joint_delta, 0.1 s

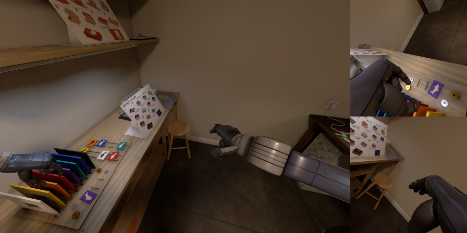R joints 73 87 -78 134 46 -72 65, 451 -218 282, 34 0 -94, 94 0 34, 96, tips 15 -12 123, 21 106 124, 4 106 125, -13 107 122, -28 104 102. L joints 80 65 -54 82 92 -103 -59, 414 421 214, 0 0 -100, -53 85 0, 21, tips 15 -22 125, 15 -72 126, 6 -44 74, -10 -40 67, -21 -39 60. Torso joints 605. Base. Camera 119 -9 665, 82 -9 -57, -11 -99 0

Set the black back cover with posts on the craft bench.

R501500500501500500500500t500500500 L500500500501500500501499t500500500i500500500m500500500r500501499l500500500 B553481513
